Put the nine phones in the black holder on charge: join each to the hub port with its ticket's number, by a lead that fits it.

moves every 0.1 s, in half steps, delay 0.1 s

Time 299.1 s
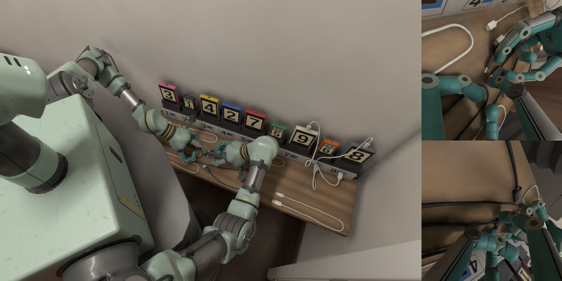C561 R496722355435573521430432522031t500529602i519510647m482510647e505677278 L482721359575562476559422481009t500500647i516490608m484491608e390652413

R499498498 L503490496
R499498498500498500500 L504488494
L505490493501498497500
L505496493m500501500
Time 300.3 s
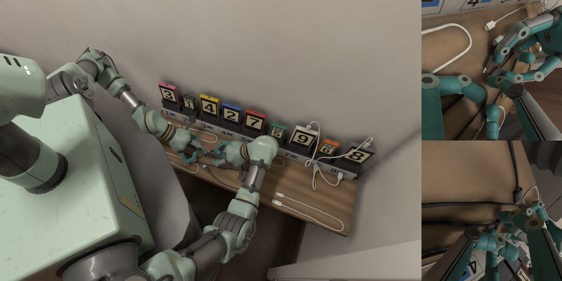C561 R496722355435573520430432521031t500528603i519510647m482510647e505676278 L482721359576561476558421482009t500501647i516490608m484493607e390653413

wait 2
Lm499496502
L499502498
Lm499495503
hold
Ri492496499m508496499
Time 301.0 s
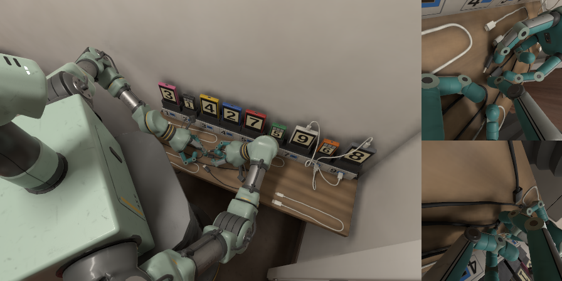C561 R496722355435573520430432521031t500528603i519510647m482510647e505676278 L482721359576561476558421482009t500500647i516490608m484492607e390653413

Ri488493494m512493494 Lm499495503
Ri488493494m512493494
Ri488493493m512493493
Ri489494492m511494492 Lm499495503
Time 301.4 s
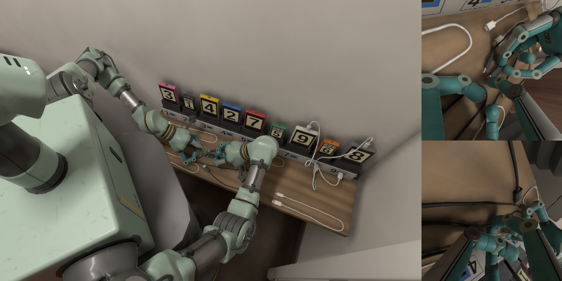C561 R496722355435573520430432521014t500529603i508503642m492503642e505676278 L483721359575561476558421482009t500500647i516490608m484492608e390653413

Ri488495492m512495492
Rt500499498i487497492m513497492 Lm499494503
Rt500499497i487499493m513499493
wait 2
L496502500
